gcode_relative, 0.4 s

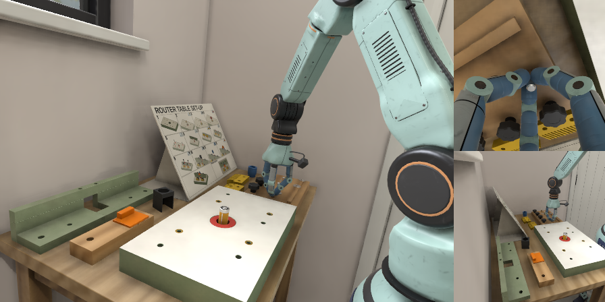R 251 -303 21, 1 0 -100, 91 41 1, 4, tips 0 -8 146, 9 5 147, -10 5 147. Base. Camera 167 481 312, 29 -93 -23, -94 -32 10

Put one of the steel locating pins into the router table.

G91 G1 X5.1 Y4.3 Z23.8 A0.0 B0.0 C0.0 S0.0
M100 (thumb) 0.0 -3.4 2.7
M100 (index) 4.1 2.5 3.9
M100 (middle) -4.2 2.3 3.8
